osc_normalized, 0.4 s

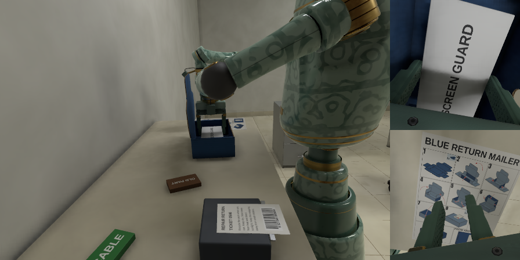R 485 -265 138, 0 0 -100, 49 -87 0, 28. L 409 6 62, 0 1 -100, -99 -16 -1, 83. Base. Camera 270 866 349, 22 -93 -30, -97 -21 -7

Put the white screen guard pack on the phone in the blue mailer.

[0.000, 0.000, 0.000, 0.000, 0.000, 0.000, 0.49, 0.001, 0.002, -0.209, 0.000, 0.000, 0.000, -0.45, 0.000, 0.000, 0.000]
